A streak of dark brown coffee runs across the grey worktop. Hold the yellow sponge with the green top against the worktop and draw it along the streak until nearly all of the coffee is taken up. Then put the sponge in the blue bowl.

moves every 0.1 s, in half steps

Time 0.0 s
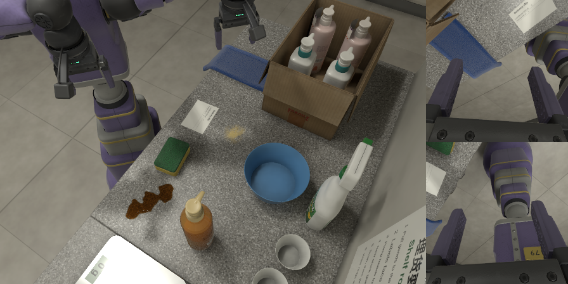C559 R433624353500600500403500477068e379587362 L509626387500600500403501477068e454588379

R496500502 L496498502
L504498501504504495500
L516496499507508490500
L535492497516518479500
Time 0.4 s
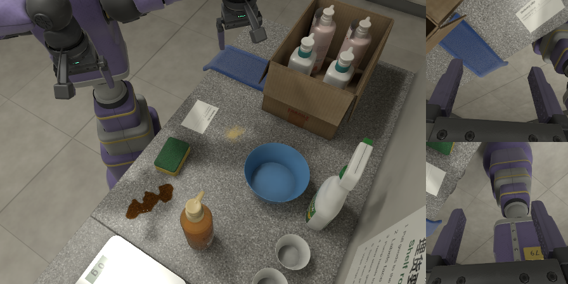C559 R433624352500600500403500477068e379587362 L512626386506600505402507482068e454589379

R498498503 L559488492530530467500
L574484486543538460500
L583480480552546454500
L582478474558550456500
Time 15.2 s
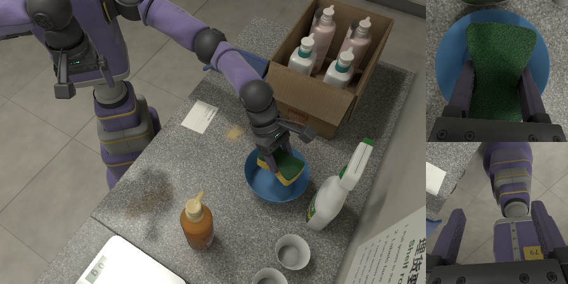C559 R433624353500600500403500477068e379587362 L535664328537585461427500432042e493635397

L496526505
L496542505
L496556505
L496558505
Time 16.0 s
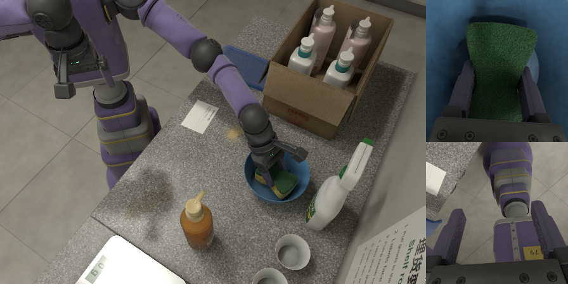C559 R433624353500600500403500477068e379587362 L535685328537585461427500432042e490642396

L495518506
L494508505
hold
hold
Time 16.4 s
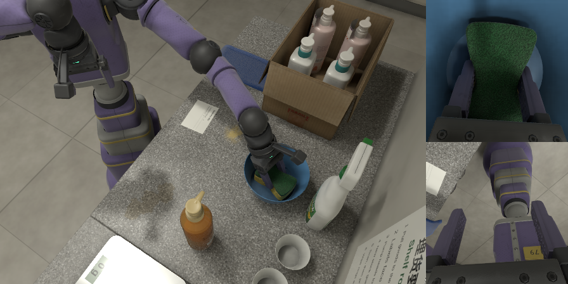C559 R433624353500600500403500477068e379587362 L535687328537585461427500432042e490643396

hold
hold
L496496505500500500526
hold
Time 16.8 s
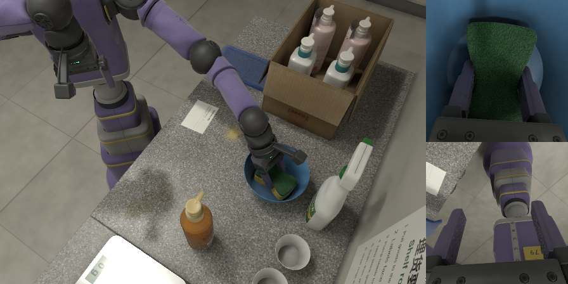C559 R433624353500600500403500477068e379587362 L535687328536585462427500432044e490643396

hold
hold
hold
hold
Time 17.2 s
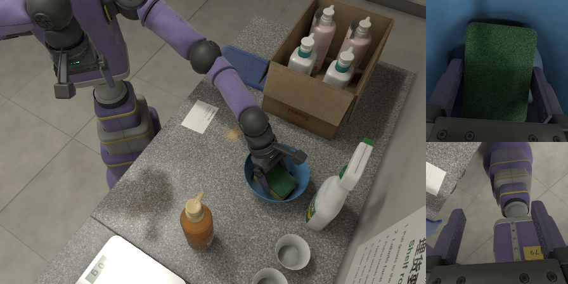C559 R433624353500600500403500477068e379587362 L535687328536585461427500432068e490643396

L494490505
L494478505
L496460505
L495442504
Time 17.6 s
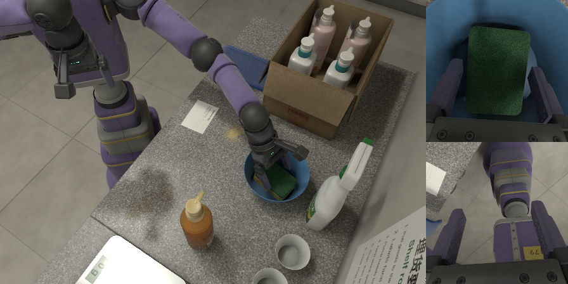C559 R434624353500600500403500477068e379587362 L535681328536585461427500432068e491642396

L492430507
L489424512e514470505
L480430520
L468440536
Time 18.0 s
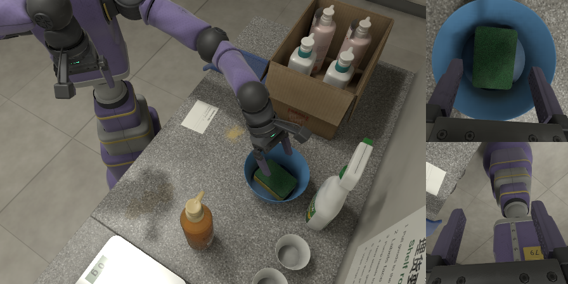C559 R433624353500600500403500477068e379587362 L532665331537585461427500432068e494637400

L462454544
L464466541
L470478533
L479484522
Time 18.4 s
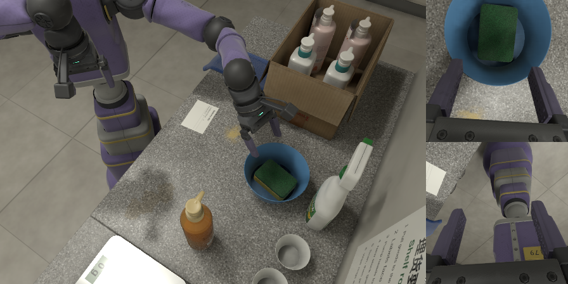C559 R433624353500600500403500477068e379587362 L526659338537585461427500432068e499637409

L485490514
hold
hold
hold
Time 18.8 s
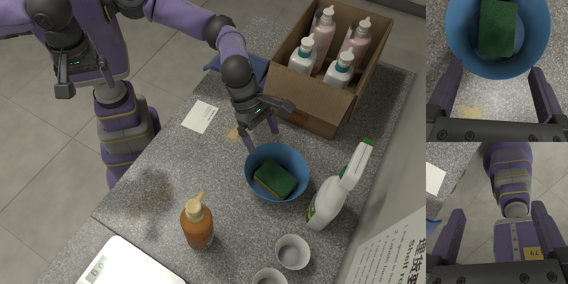C559 R433624353500600500403500477068e379587362 L525658339537585462427500431068e499636410

L498498503
hold
L500498503
hold
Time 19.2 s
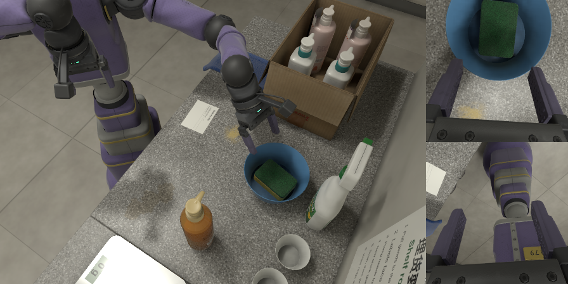C559 R433624353500600500403500477068e379587362 L525658339536585462427500432068e499636410

hold
hold
hold
hold
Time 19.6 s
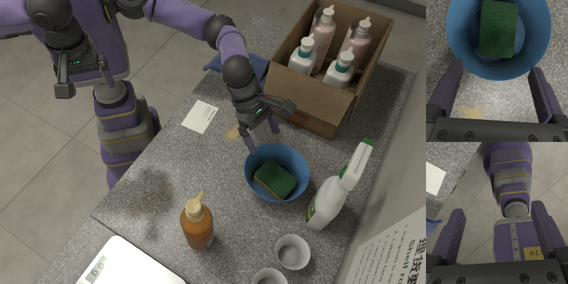C559 R433624353500600500403500477068e379587362 L525658339536585462427500432068e499636410

hold
hold
hold
hold
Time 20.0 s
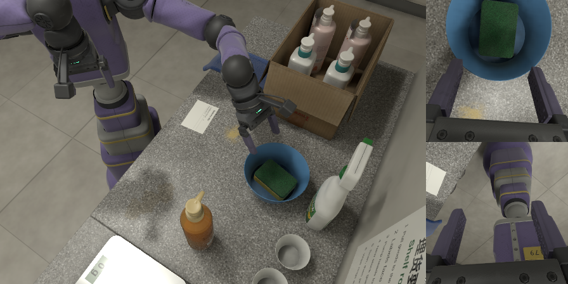C559 R433624353500600500403500477068e379587362 L525658339536585462427500432068e499636410

hold
hold
hold
hold
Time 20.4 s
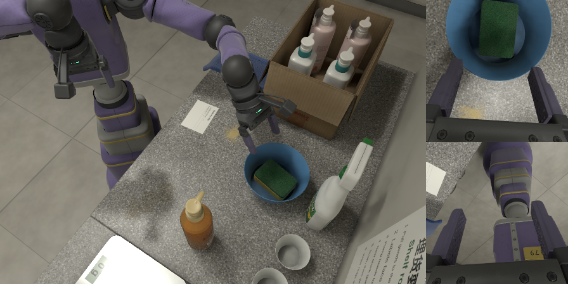C559 R433624353500600500403500477068e379587362 L525658339536585462427500432068e499636410

hold
hold
hold
hold
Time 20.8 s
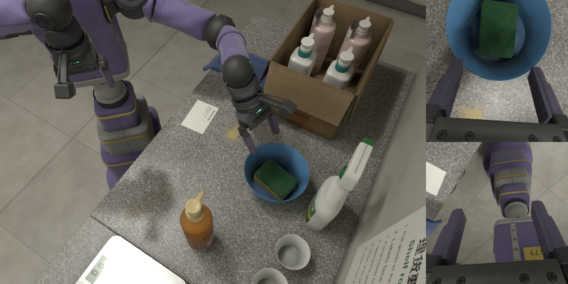C559 R433624353500600500403500477068e379587362 L525658339536585462427500432068e499636410

done
